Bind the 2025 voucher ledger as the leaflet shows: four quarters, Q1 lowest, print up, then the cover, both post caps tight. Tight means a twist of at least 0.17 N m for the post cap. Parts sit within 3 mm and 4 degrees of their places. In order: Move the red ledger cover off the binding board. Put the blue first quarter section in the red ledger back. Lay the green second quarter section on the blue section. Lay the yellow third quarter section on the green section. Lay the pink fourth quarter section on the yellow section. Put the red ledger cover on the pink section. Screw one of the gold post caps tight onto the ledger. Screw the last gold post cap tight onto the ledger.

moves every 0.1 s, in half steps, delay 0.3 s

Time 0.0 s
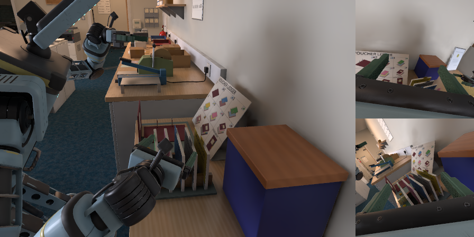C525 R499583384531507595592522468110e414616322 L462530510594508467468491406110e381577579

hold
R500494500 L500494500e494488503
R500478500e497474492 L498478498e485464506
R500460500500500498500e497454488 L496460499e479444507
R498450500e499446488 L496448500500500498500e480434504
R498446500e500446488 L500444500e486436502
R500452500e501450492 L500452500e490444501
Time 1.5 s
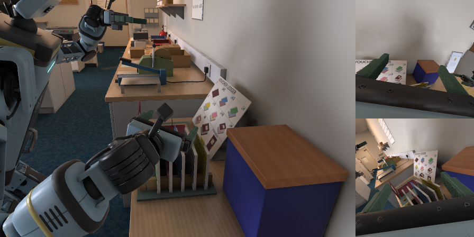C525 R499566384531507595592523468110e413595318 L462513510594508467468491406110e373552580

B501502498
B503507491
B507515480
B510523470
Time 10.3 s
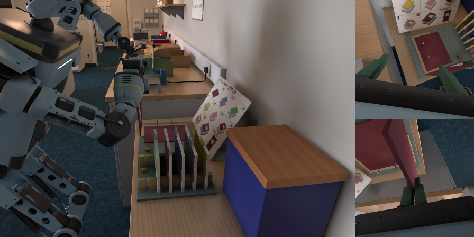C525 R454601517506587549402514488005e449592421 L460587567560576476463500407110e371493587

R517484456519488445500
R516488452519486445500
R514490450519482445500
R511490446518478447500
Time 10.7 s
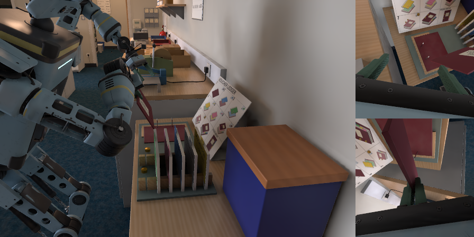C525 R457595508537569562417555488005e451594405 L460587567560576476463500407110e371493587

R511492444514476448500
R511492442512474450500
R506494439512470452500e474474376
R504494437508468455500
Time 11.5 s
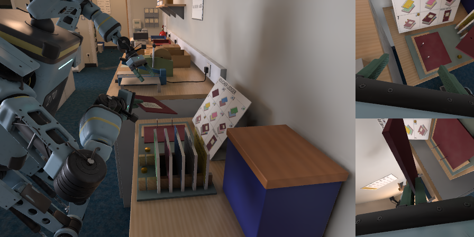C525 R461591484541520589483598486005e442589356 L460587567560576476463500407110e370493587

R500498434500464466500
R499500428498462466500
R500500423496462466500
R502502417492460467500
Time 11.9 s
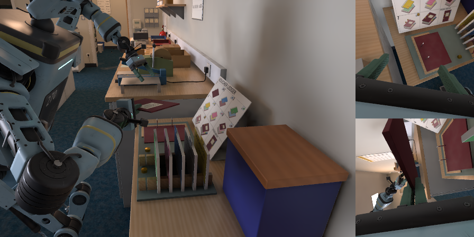C525 R462591470521510597514598487005e435576339 L460587567560576476463500407110e371493587

R501504413488458465500
R503506409482456466500
R503506409476456469500
R505506409470458470500
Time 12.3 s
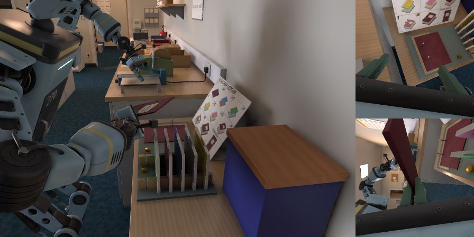C525 R462592452494513599542590490005e430564331 L460587567560576476463500407110e371493587

R505508411468458472500
R507506410466460474500
R511506412463462474500
R513506412461462475500
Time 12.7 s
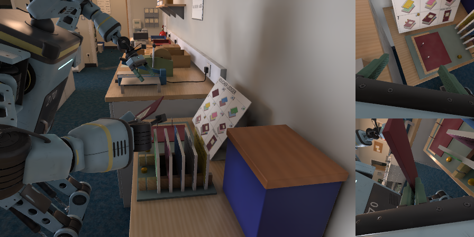C525 R462594432469536588565576492005e428555328 L460587567560576477463500407110e371493587

R515506411459464477500e513472506
R517506413457466477500
R520506415455466477500
R524506416453468478500
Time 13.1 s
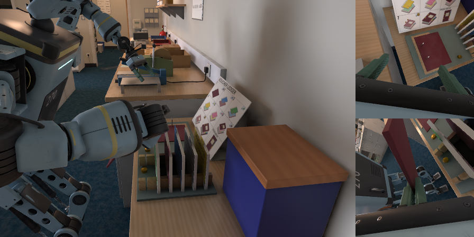C525 R464595412457565563580560493005e429550328 L460587567560577477463500407110e371493587

R530506416453470478500
R534506417451474478500
R538508419449476476500e516482512
R547510424448482474500
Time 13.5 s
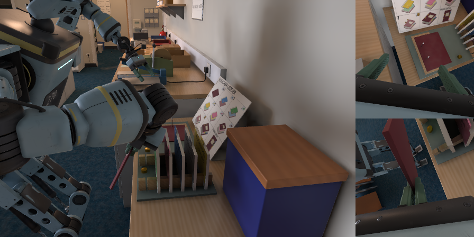C525 R468597392459587525590544496005e432546329 L460587567560577477463500407110e371493587

R557514426450488472500
R566524431452498468500
R571534443453504466500
R560550460464506470500
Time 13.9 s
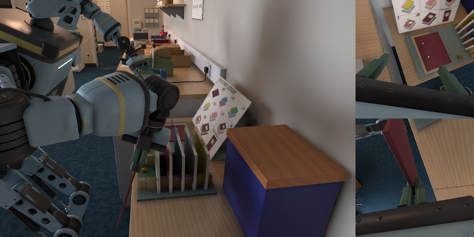C525 R477599374474595484596526497005e434544331 L460587567560577477463500407110e371492587

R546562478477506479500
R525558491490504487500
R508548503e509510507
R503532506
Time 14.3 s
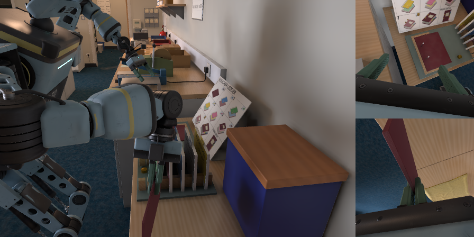C525 R489608362493590456599503490005e438547335 L460587567560577477463500407110e371492587

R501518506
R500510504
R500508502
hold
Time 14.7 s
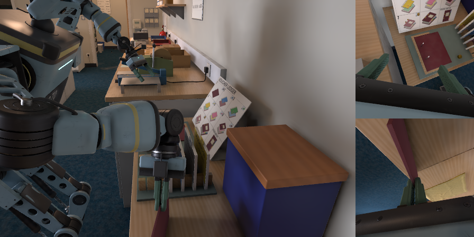C525 R491617361495589454599499488005e440548336 L460587567560577477463500407110e370493587

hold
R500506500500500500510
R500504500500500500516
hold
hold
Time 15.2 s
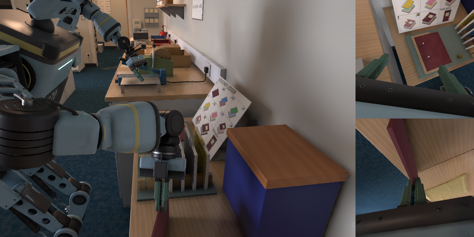C525 R491617362495589454599499488006e440549336 L460587567560576477463500407110e371493587

R500500502
R500500502500498500510
hold
R500500500500500500500
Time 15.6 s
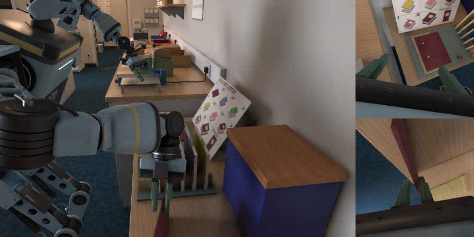C525 R491617362495589454599499488020e440549336 L460587567560577477463500407110e370493587

hold
hold
hold
hold
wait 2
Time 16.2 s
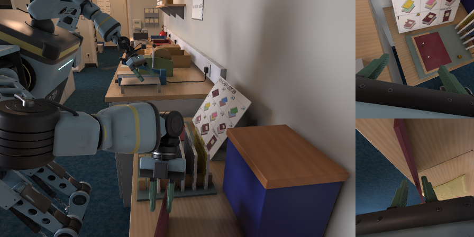C525 R491617362495589454599499488030e440549336 L460587567560577477463500407110e370493587

hold
hold
hold
hold
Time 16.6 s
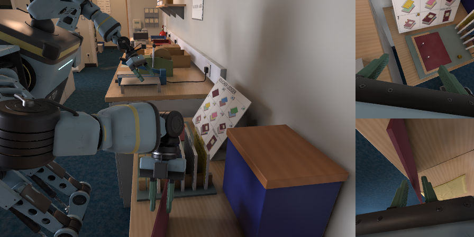C525 R491617362495589454599499488030e440549336 L460587567560577477463500407110e370493587

R500484504
R501468508
R501456512
R504454518506500501500
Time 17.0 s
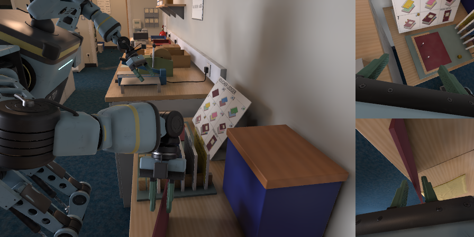C525 R491617362495589454599499488030e440548336 L460587567560577477463500407110e370493587

R512460535523496503500
R520470550539492503500
R523482558551490504500
R524492562555490505500
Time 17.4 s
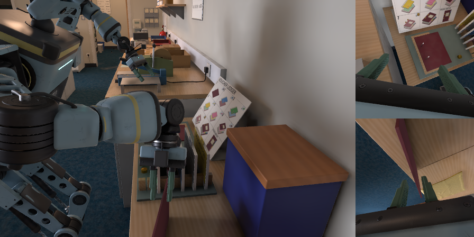C525 R492608365495590458599500489030e440546336 L460587567560577477463500407110e370493587

R526496561557490505500
R526496563557490503500e500506500
R524496563559492503500
R524496563559492501500
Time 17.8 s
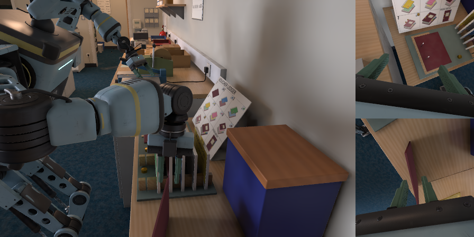C525 R497604378494600493600506497030e439546335 L460587567560577477463500407110e370493587

R524498563558492499500
R524498565556492499500
R520500566554492499500
R518506566550494498500
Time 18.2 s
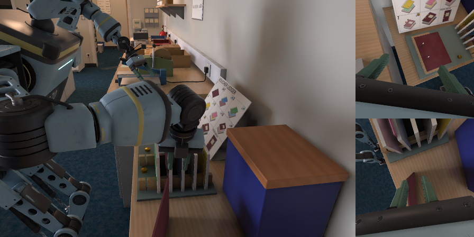C525 R503603392492593535600506507030e440550336 L460587567560577477463500407110e370493587

R511514555534496498500
R503520542518498500500
R499518526508500499500
R498516516
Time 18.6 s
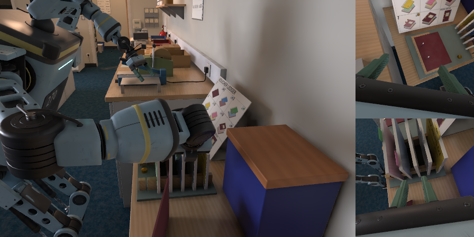C525 R507604406490574567599501513030e442557339 L460587567560577477463500407110e371493587

R499508508
R498506502
R500502500
hold
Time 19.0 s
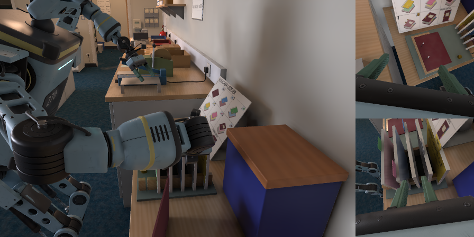C525 R507607411490570570599500514030e443560341 L460587567560577477463500407110e371493587

R500500500
hold
R498502500
R497508506
R496518517
R495526525
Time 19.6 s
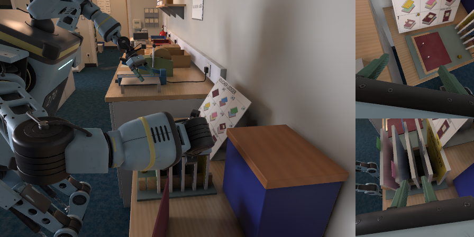C525 R507608411490570570599500514030e443560340 L460587567560577477463500407110e370493587

R494532531
R494532533500498502500e508510515
R494530531e508510515
R497524525500500500500e507506511
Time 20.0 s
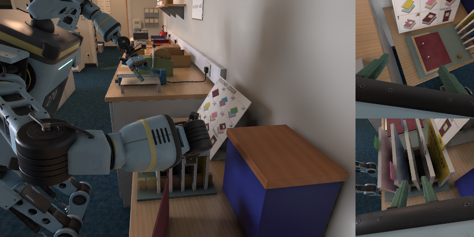C525 R506612415490570570599500514030e444562342 L460587567560577477463500407110e370493587

R496520517
R499506508
hold
hold
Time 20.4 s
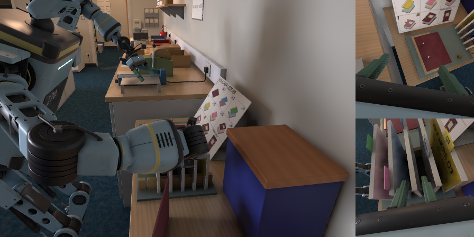C525 R505618421489570570599501515030e446564345 L460587567560577477463500407110e371493587

R500500500500500500470
hold
hold
hold
hold
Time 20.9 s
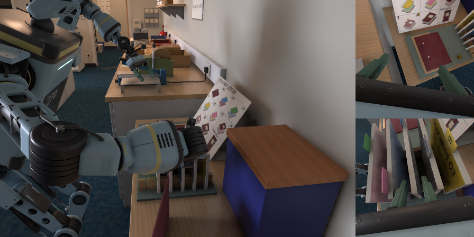C525 R505619422489570570599501515022e446564345 L460587567560577477463500407110e371493587

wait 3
R500486500
R500468500
R500444500
R500430502
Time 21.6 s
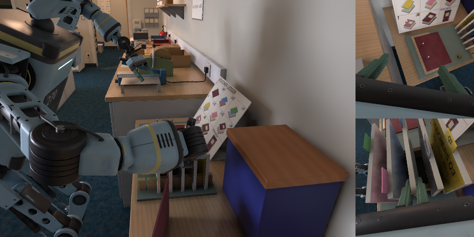C525 R505619422489570570599501515010e446564345 L460587567560577477463500407110e371493587

R498418512506504501500
R494418529513508504500
R489430558525518507500
R486444582533526510500
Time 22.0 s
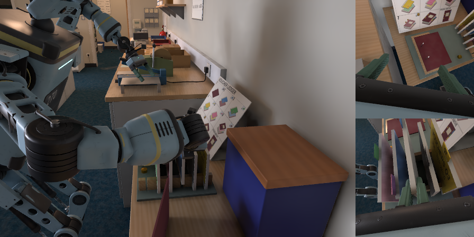C525 R505606422490571570599501514010e446558343 L460587567560577477463500407110e371493587

R483460593538530511500e494516497
R483470593540530513500e496520500
R485480589538530513500
R485486587538530515500
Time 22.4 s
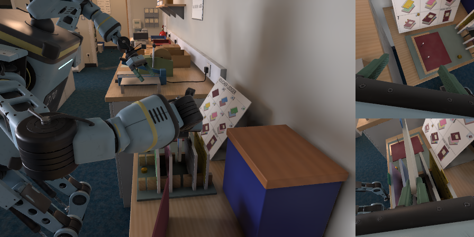C525 R503593436498556583600505499010e444559342 L460587567560577477463500407110e371493587

R480488583538530517500
R476492578539528519500
R469494574537526524500
R467498571535524526500
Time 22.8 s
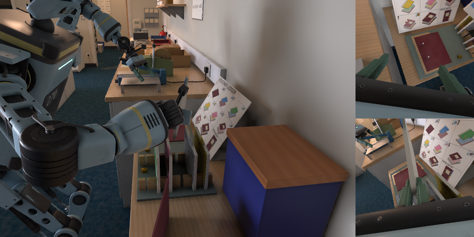C525 R500588455514532594596518479010e444566343 L460587567560577477463500407110e371493587

R462502569534520528500
R458506568534520532500
R456508566533520534500
R455512562531518534500
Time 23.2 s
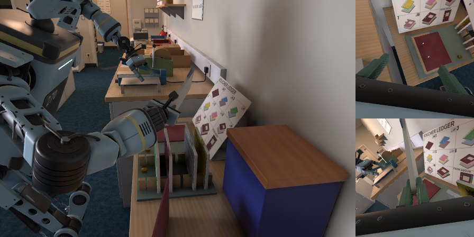C525 R493588471530510595585542469010e446574350 L460587567560577477463500407110e371493587

R455518560529516535500
R455524558527518537500
R457532556525516539500
R457540556525516539500
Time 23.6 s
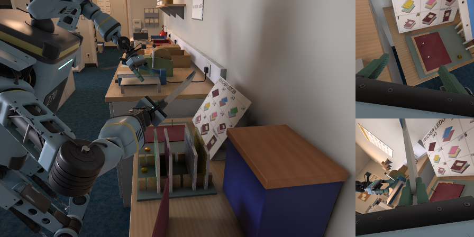C525 R484590485543498590566569470010e447587361 L460587567560577477463500407110e371493587

R460550553525514539500
R462556551525512541500
R466568551525508541500
R472576548525504539500
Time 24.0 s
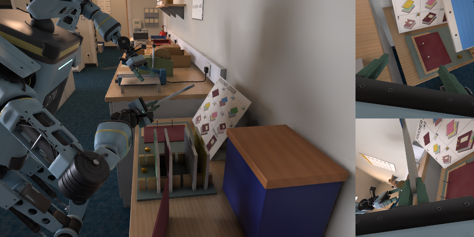C525 R475598497555497583538590478010e439604376 L460587567560577477463500407110e371493587

R479582539522502531500
R487580528517500522500
R492566515510498513500e452524520
R497548504
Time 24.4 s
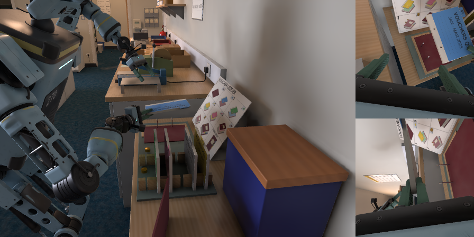C525 R469613508560500580508600494010e424618388 L460587567560577477463500407110e371493587

R500530500
R498520500
R498508500
hold
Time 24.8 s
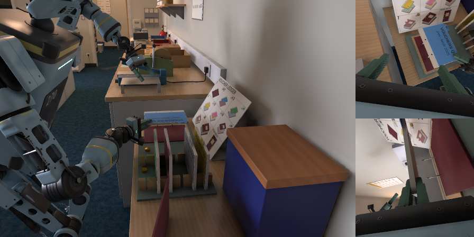C525 R468627511560500580499600500010e416622392 L460587567560577477463500407110e371493587

R502498500
R502498500502500498500
R500498500
hold
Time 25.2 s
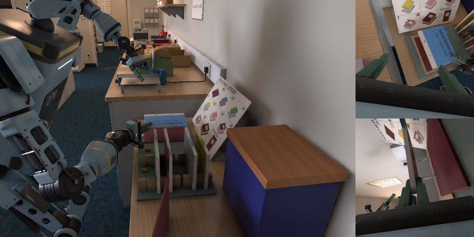C525 R467629511560501580499600500010e415623392 L460587567560577477463500407110e371493587

hold
R500502500502500498500
R500506500
R500508500502502498500
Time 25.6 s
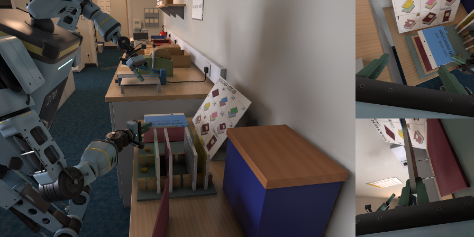C525 R467629511560500580499600500010e415623392 L460587567560577477463500407110e371493587

R500506500
R500504500502500498500
R500504500
R500504500
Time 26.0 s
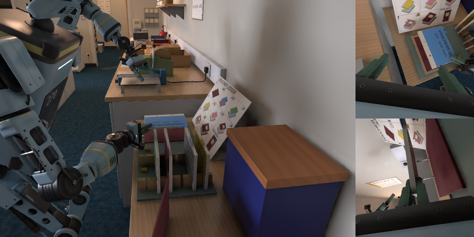C525 R468630511560499580500600501010e413624393 L460587567560577477463500407110e371493587

R500504500
R500504500
R500506500
R500504500498500500500
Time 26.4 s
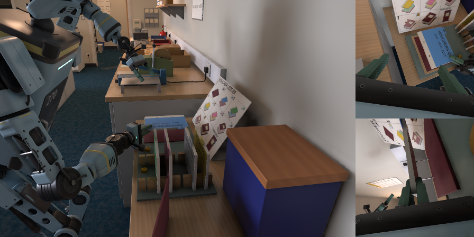C525 R468632511560499580500600501010e412624393 L460587567560577477463500407110e371493587

R500502500496500502500
R500498500496500502500
R500498500496500502500
R500498500496500502500
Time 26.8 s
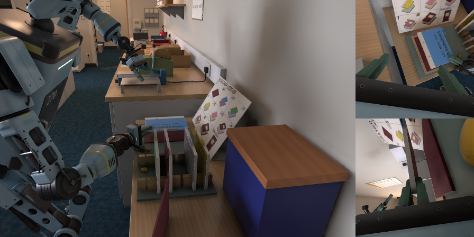C525 R468633511560501580499600499010e412624393 L460587567560577477463500407110e371493587

R500498500494500503500
R500500502494500503500
R500500502496498500500
R500500500498500500500
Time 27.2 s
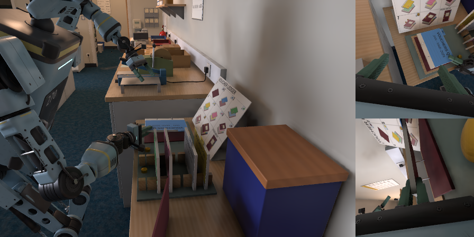C525 R468634511560506580496600495010e416622392 L460587567560577477463500407110e371493587

hold
hold
hold
hold
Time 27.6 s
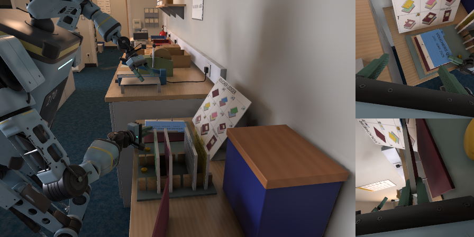C525 R468634511560510579494599492010e418621392 L460587567560577477463500407110e371493587

R500498500500500500510
hold
hold
hold
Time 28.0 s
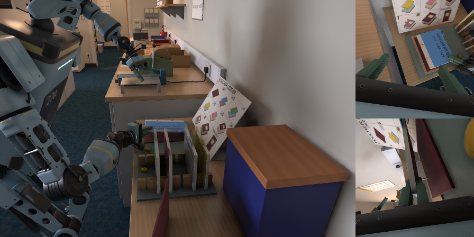C525 R468634511560511579494599491014e418621392 L460587567560577477463500407110e371493587

R500500500500500500500
R500506498495500505500
R498512496487500510500
R497516494483500512500
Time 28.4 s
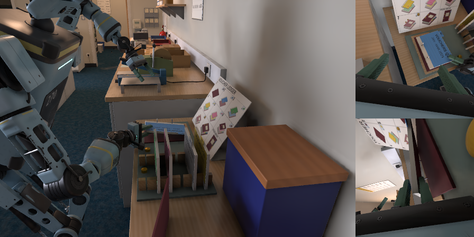C525 R468634511560511579494599491020e418621392 L460587567560577477463500407110e371493587

R495518495482500514500
R495518493482500514500
R493518493482500514500
R490514487485502510500
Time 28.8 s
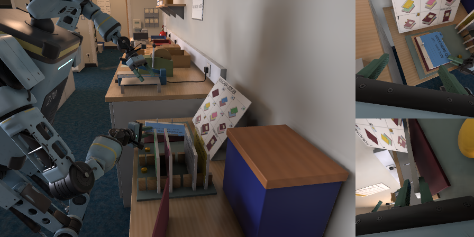C525 R467638510558525577485597480020e426617391 L460587567560577477463500407110e371493587

R489508479491502507500
R484506468495504505500
R481500462498508502500
R479498464500508500500
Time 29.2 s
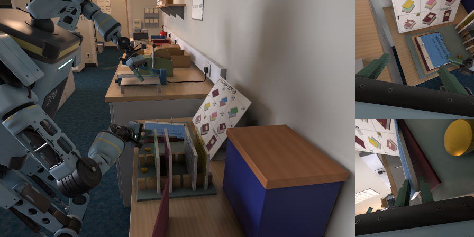C525 R465641507557537574477593471020e430615390 L460587567560577477463500407110e371493587

R484498468500506500500
R490500481500504500500
R497500494
hold
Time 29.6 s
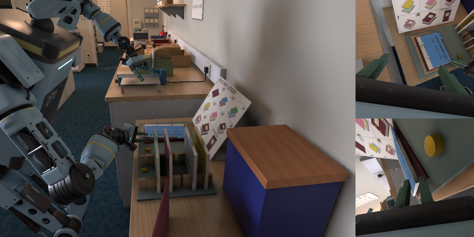C525 R461641500560538570475592471020e426616384 L460587567560577476463500407110e371493587

hold
R501494490499496494500
R503484475499490488500
R507474459498482480500
R509466444497474472510
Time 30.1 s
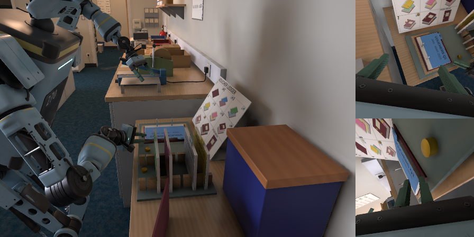C525 R461640499560538570475593471020e425616382 L460587567560576477463500407110e371493587

R509456428494468465500e528440404
R510448418491464461500e525426394
R511446412491462459500e513416394
R511448408489460457500
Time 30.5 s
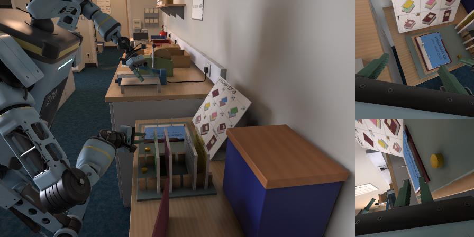C525 R462634489555530578496594466030e430607366 L460587567560576476463500407110e371493587

R510448406487460457500
R511448408485462458500
R513450408481462458500
R517454407477462461500
